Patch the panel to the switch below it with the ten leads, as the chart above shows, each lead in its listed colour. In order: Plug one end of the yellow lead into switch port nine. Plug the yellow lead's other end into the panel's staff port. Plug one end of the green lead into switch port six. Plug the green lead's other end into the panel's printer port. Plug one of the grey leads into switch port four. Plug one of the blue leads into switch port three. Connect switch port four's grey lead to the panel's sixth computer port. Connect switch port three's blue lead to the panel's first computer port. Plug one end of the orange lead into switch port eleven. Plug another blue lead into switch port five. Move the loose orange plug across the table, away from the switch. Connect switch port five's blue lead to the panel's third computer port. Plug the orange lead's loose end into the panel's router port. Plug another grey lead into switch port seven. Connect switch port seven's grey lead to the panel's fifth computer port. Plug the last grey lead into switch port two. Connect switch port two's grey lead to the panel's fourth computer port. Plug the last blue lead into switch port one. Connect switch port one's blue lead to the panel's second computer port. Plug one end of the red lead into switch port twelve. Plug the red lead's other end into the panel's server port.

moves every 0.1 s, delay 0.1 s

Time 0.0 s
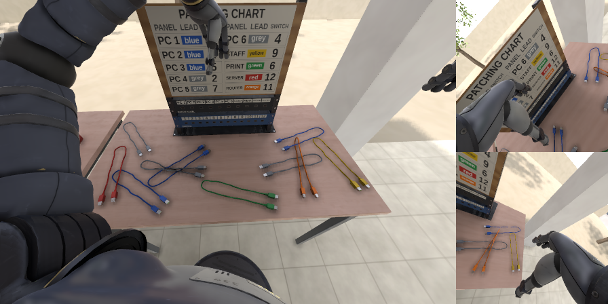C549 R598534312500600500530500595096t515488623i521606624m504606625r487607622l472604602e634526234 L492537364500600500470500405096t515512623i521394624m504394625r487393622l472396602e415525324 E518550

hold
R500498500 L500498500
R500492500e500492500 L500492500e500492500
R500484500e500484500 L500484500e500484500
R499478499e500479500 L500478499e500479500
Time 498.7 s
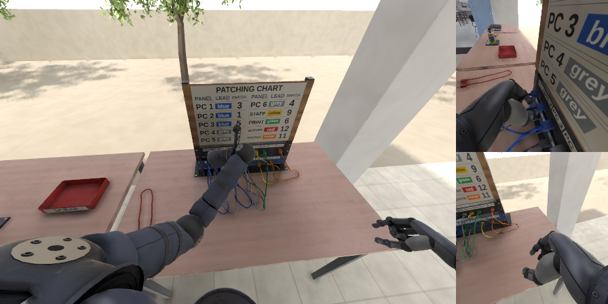C541 R612616296443576530546500589017t515524624i515570625m506543574r490540566l479539560e609609189 L485624383492576564599500512000t513460624i516444626m506455563r490458556l478458551e470620298 E520542

hold
R494501508499497500500 L500502507t505480491i505523489m500500501r500500501
R489500510499495500500 L499501499t503494497i502510496m500502503r500501504l501502502e492505495
R487499510500494500500 L499499496t502510500i500493499m500502508r500502508l500501504
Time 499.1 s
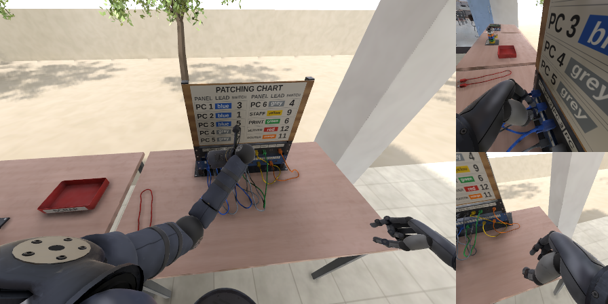C541 R610616296442577528544500590017t515524624i515570625m506543574r490540566l479539560e609609188 L485624381492576565599500512000t514460624i516444626m506455563r490457556l478458551e470620296 E520542

R486498507500493500500 L500495494500502500500t501515501i499487500m500501510r500501506l500502505
R486497505500493500500 L500490491500507500500t501516501i499485500
R486497506501494500500 L499489489500512500500t500509501i499491501m500499503r500500502l500500502
R485498507500494500500 L497492491500516500500t500503500i500498500m500500501r500500502l501500502
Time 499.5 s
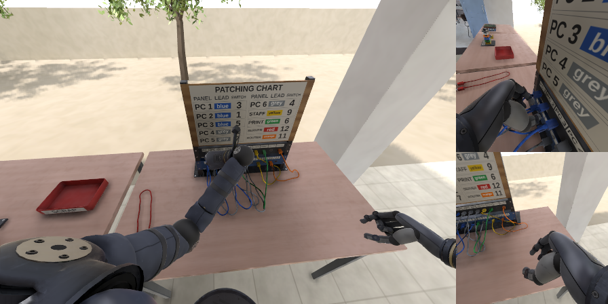C541 R604616299440577522534501594017t515524624i515570625m506543574r490540566l479539560e611608191 L485621378497576565600500504017t515475624i515431625m506457573r490459563l478461556e467622294 E520542

R484497507500493500500 L496493493500518500500m500500501
R485497507500493500500 L496493494500519500500i500501500r500500502l500500502
R486498506500494500500 L497493493500519500500r500501501l500500502e473507493
R486498506500494500500 L496494492500518500500r500501501e472505494
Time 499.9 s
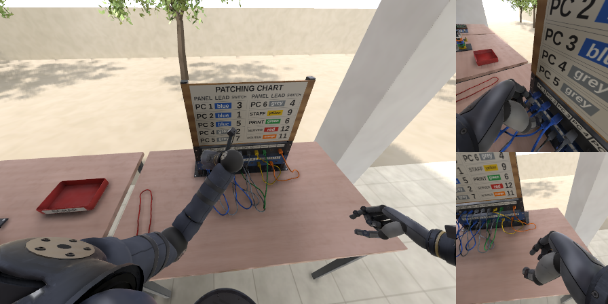C541 R597615301438577516525500597017t515524624i515570625m506543574r490540566l479539560e614608195 L484618374515576563597500477018t515476624i515430625m506457574r490459566l478461558e458626289 E520542

R486497506500493500500 L495494493500518500500
R486497507500493500500 L494494494500519500500
R486498507500493500500 L494495493500519500500
R485498506501494500500 L494496493500519500500
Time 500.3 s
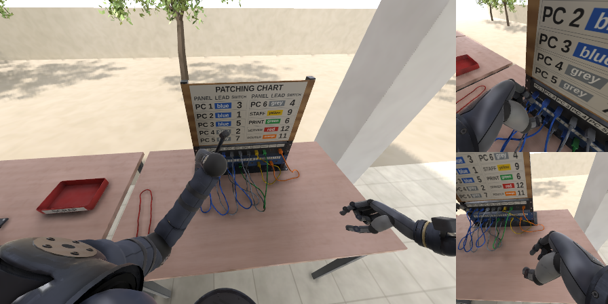C541 R591614304437577509515500599017t515524624i515570625m506543574r490540566l479539560e616608201 L483615371532576557587500451018t515476624i515430625m506457574r490460566l478461560e446628285 E520542

R485497506501494501500 L493496494500519500500
R485497506500493500500 L492496494500518500500e467496494
R486498507500493500500 L492498494500518500500
R488498506500495500500 L491499494499519500500
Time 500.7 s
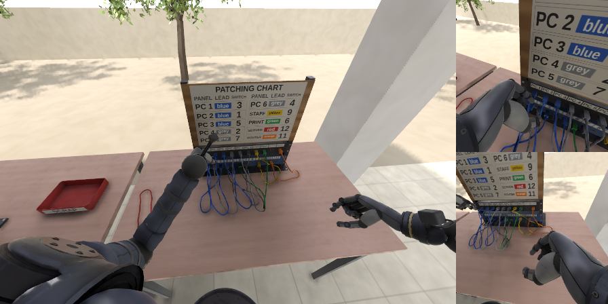C541 R585613306436577503504500600017t515524624i515570625m506543574r490540566l479539560e616608206 L481614367546576546570500428018t515476624i515430625m506457574r490460566l478461560e433628282 E520542

R490498505500496500500 L491499495499519500500
R494499502500497500500 L491498495500519500500
R498500500 L491499495500519500500
L491500495500519500500
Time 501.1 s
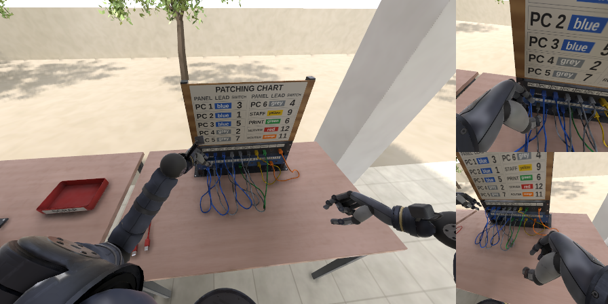C541 R581612307436577499499500600017t515524624i515570625m506543574r490540566l479539560e616609211 L477613364557577530546500411018t515476624i515430625m506457574r490460566l478461560e419624279 E520542

L491501496500518500500
L492502496500518500500
L492502496499519500500
L491501497499519500500
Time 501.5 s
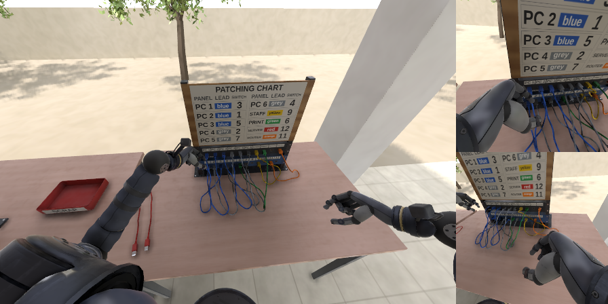C541 R581612308436577499499500600017t515524624i515570625m506543574r490540566l479539560e616609211 L474614362563577513520500402018t515476624i515430625m506457574r490460566l478461560e406618276 E520542

L491501497500519499500
L492501497500519499500
L490502495500518500500
L481503489500513500500
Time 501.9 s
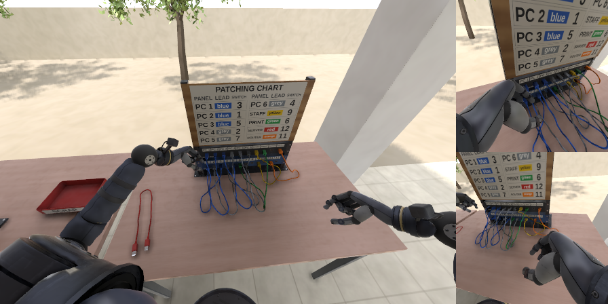C541 R581612308436577499499500600017t515524624i515570625m506543574r490540566l479539560e616609211 L470614360564577494491500400018t515476624i515430625m506457574r490460566l478461560e396611276 E520542

L473506482500508500500
L469506478
L470505479
L482504487
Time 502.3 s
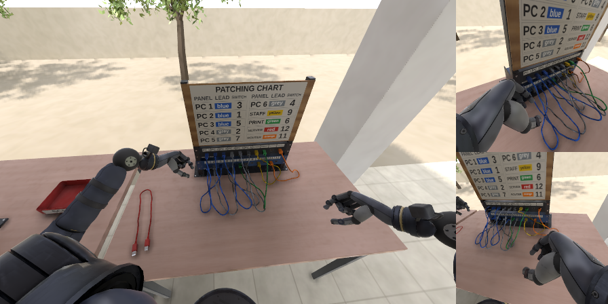C541 R581612308436577499499500600017t515524624i515570625m506543574r490540566l479539560e616609211 L458617352563577488481500402018t515476624i515430625m506457574r490460566l478461560e389607268 E520542

R500500501 L494502496
hold
hold
hold
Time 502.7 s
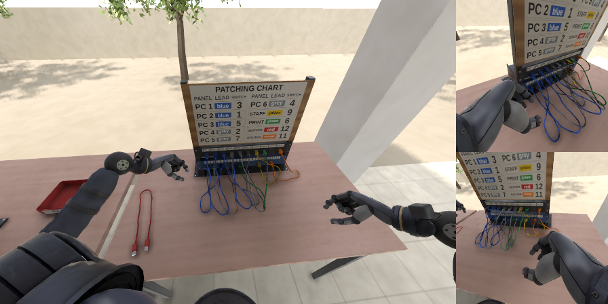C541 R581612308436577499499500600017t515524624i515570625m506543574r490540566l479539560e616609211 L455617349563577488481500402018t515476624i515430625m506457574r490460566l478461560e388606262 E520542

hold
hold
R500500500 L501500500
hold
hold
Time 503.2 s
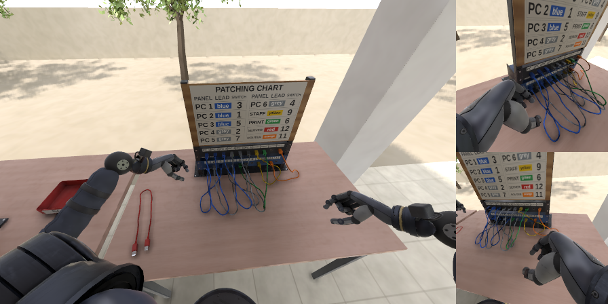C541 R581612308436577499499500600017t515524624i515570625m506543574r490540566l479539560e616609211 L455617350563577488481500402018t515476624i515430625m506457574r490460566l478461560e388606262 E520542

hold
B500500502
B500500509
B500500520
R499500500 B500500531
